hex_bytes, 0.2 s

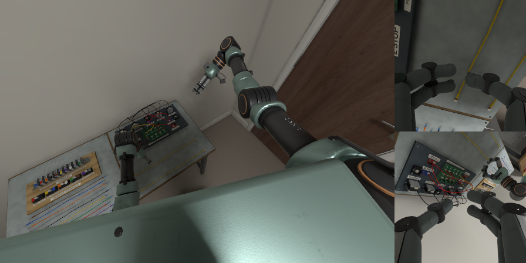R -1 482 536, -63 71 -33, -11 -50 -86, 19, tips 0 -19 146, 12 17 147, -12 17 146. L -302 734 254, 0 100 0, 78 0 -63, 10, tips 0 14 129, 12 -13 130, -12 -13 130. Base. Camera 812, 0 86 51, 100 0 0

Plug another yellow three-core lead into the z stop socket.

8038047FE800800800D92800800800800800800800800800804802800800800800EAA8008008008008008008008008007857AF6A0
